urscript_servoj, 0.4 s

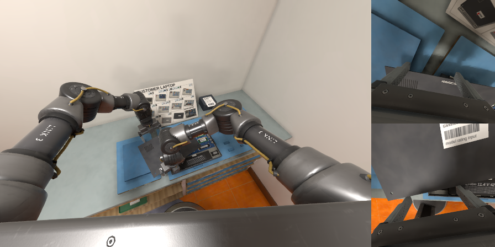R joints 71 -9 -111 94 -71 -26 -20, 367 55 905, 10 6 -99, 54 -84 0, 110. L joints 83 12 -127 64 -53 17 -1, 575 188 907, -11 -6 -99, 54 -84 -1, 110. Torso joints 901. Base. Camera 126 -5 1591, 62 -3 -78, -5 -100 0
servoj([1.2432, -0.1568, -1.9339, 1.6394, -1.2425, -0.4591, -0.3460]) # right
rq_move(0) # right
servoj([1.4527, 0.2165, -2.2118, 1.1098, -0.9225, 0.2927, -0.0153]) # left
rq_move(0) # left
set_torso([0.901])
set_base([0.000, 0.000, 0.0000])

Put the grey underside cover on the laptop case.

servoj([1.2464, -0.1585, -1.9333, 1.6377, -1.2344, -0.4700, -0.3553]) # right
servoj([1.4493, 0.2196, -2.2058, 1.1163, -0.9204, 0.3005, -0.0119]) # left
set_base([0.000, 0.000, -0.0480])
